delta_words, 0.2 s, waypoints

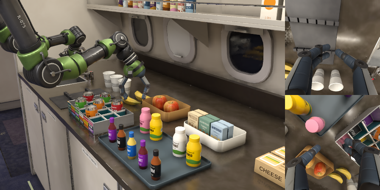R -39 431 1248, -1 100 0, -100 -1 9, 59, tips 0 -39 146, 12 37 147, -12 37 146. L -388 452 1712, 0 100 0, -52 0 85, 12, tips 0 15 145, 12 -14 147, -12 -14 146. Base. Camera 579, 0 32 95, 100 1 0

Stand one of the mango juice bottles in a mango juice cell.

R right 42 near 58 tipaway 0 close 1t500500500i500501500m500500500 L right 0 tipaway 0 open 1t500500500i500500500m500500500 B500500500
